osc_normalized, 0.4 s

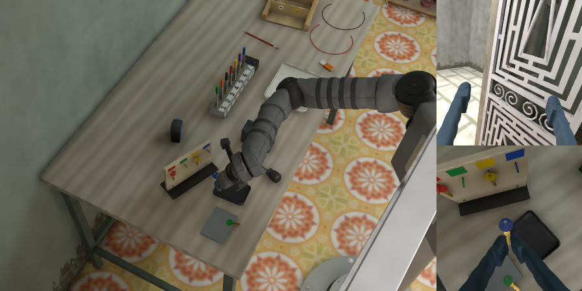R 581 -250 98, 19 -35 -92, -92 -39 -4, 5. L 306 631 229, 99 -12 -7, -12 -99 3, 124. Camera 791 580 1508, -13 -56 -81, -98 20 2

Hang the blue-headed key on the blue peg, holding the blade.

[-0.045, -0.279, -0.077, -0.728, -0.310, 0.060, 1.00, 0.001, 0.000, 0.000, 0.000, 0.000, 0.000, -1.00]
